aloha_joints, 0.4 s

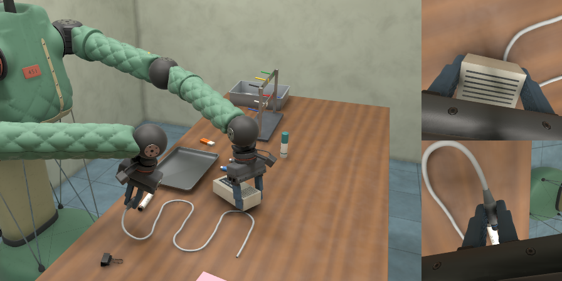R joints 92 48 -99 90 -80 99 -59, 798 -342 873, -33 -6 -94, -93 -17 34, 14. L joints 83 -5 -84 32 80 -75 11, 1069 -146 837, 17 -12 -98, -44 -90 4, 70. Torso joints 595. Camera 1408 -1086 1530, -39 80 -45, 90 44 -1
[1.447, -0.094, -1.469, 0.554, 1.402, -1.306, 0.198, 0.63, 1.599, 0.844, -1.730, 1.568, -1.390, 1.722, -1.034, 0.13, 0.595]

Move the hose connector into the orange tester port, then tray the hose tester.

[1.507, 0.011, -1.566, 0.837, 1.413, -1.395, 0.134, 0.54, 1.662, 0.828, -1.729, 1.533, -1.418, 1.729, -1.143, 0.00, 0.593]
